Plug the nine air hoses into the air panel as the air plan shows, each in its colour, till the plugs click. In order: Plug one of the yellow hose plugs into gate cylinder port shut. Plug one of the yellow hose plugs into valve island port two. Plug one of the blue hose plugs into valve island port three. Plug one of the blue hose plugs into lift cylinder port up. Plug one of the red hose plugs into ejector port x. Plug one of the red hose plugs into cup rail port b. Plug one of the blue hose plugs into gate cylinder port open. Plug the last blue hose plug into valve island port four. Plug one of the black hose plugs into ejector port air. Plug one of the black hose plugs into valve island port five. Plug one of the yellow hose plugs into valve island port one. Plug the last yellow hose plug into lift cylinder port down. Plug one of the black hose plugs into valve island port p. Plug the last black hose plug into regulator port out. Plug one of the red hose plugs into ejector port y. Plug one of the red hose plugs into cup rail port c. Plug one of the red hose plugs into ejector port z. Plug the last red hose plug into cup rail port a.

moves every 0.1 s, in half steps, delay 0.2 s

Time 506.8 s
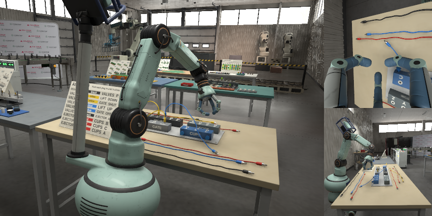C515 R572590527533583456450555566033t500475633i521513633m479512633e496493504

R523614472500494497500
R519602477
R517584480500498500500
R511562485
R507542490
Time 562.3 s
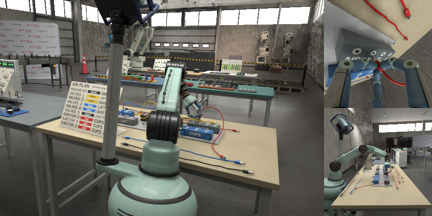C515 R565608596556575465573435477010t500488631i513507633m487505633e520531538

R504502498512498494500i490497494
R504502498514498495500m509499494
R504502498514498495500
R504500498511498495500i489499494
R503502500511496495500m508497495
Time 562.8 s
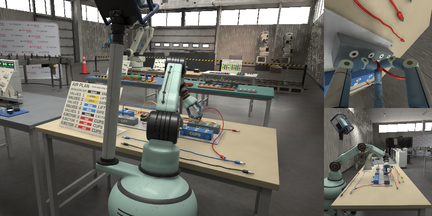C515 R566608596560576475569435470010t500488631i514505633m489507632e520525534

R503500500514496495500
R504500498514498495500
R504502498512498494500
R503502500512498494500
R503502500510498497500
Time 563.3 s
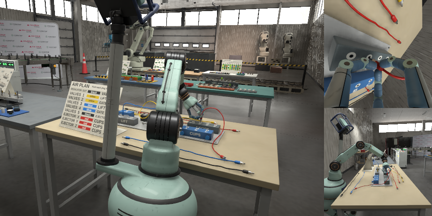C515 R567609596565575485567435464010t500488631i513505633m488507632e519520530

R501504498i489500494
R500504500
R500504500
R500504500m508496495
R500506500i488500493
